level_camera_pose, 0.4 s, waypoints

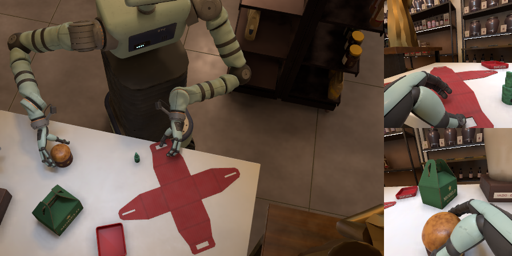R -418 1530 714, 70 64 -30, -39 0 -92, 81, tips 13 -10 103, 18 89 104, 3 90 105. L -35 1563 755, -51 67 -55, -51 28 81, 43, tips 14 -12 104, 18 -67 105, 4 -67 105. Base. Camera 1581, 4 88 48, 100 -4 0
R396883429570564470461500408081t500500500i500500500m500500500 L491891439449567445449528581043t500500500i500500500m500500500 B500500500

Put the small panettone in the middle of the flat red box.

R396883428570565470461500408077t500505501i500495501m500495500 L491891439450567445449528581044t496502500 B500499500
